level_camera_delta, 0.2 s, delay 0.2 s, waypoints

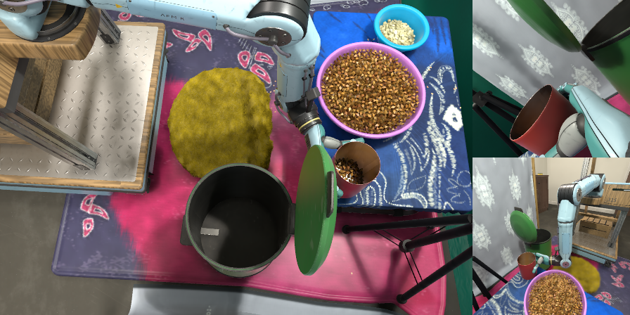R 274 907 287, 89 11 -44, -45 0 -89, 96, tips 15 -27 114, 21 120 115, 4 122 115, -13 120 113, -29 118 91. Camera 1235, -1 94 33, 100 1 0

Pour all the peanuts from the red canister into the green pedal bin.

R502501499500500500500t500500500i500495505m500493506r500492505l500495505
